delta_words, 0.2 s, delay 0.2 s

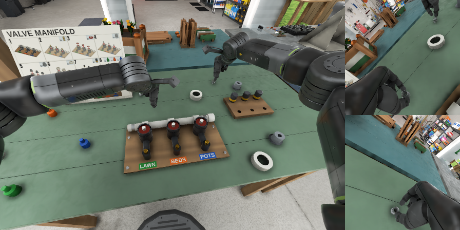R 230 396 622, 0 100 0, 10 0 100, 7, tips 15 31 124, 15 63 125, 6 43 74, -10 41 66, -22 39 59. L -68 389 410, 0 100 0, -11 0 -99, 4, tips 15 -32 124, 16 -59 126, 6 -44 68, -9 -40 60, -21 -39 54. Base. Head -6 41. Camera 440, 1 75 66, 100 -1 0

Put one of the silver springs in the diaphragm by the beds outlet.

R right 0 tipaway 0 open 1t500499500i500500500m500501499r500500500l500500500 L right 47 up 49 near 77 tipaway 0 close 4t501490497i502510496m500500497r500499497l500499498 B500500500
